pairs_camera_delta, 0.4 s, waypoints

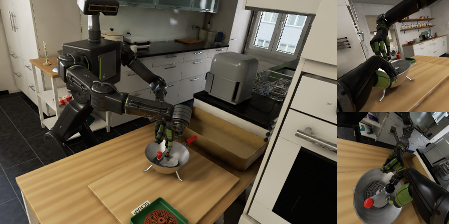R 4 134 955, -11 88 46, -3 -47 88, 38, tips 15 20 124, 24 73 125, 7 74 125, -10 40 66, -22 39 60. L -53 136 1052, -25 92 -31, -48 16 86, 0, tips 15 -41 124, 23 -55 125, 6 -52 125, -10 -43 56, -22 -42 50. Base. Camera 1527, 10 -89 -45

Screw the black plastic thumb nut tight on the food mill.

R: position x=-1 y=+1 z=-2 rotation rx=-0.5 ry=-1.0 rz=-0.3 grip=-1 thumb thumb_x=+0 thumb_y=+0 thumb_z=+0 index index_x=+0 index_y=+0 index_z=+0 middle middle_x=+0 middle_y=+0 middle_z=+0 ring ring_x=+0 ring_y=+0 ring_z=+0 little little_x=+0 little_y=+0 little_z=+0 | L: position x=+0 y=+0 z=+0 rotation rx=+0.1 ry=+0.0 rz=+0.0 grip=+1 thumb thumb_x=-1 thumb_y=-19 thumb_z=-8 index index_x=-1 index_y=+7 index_z=-3 middle middle_x=-1 middle_y=+13 middle_z=-7 ring ring_x=+0 ring_y=+1 ring_z=+0 little little_x=+1 little_y=+0 little_z=+0 | base forward=+0 left=+0 turn_left=+0.0
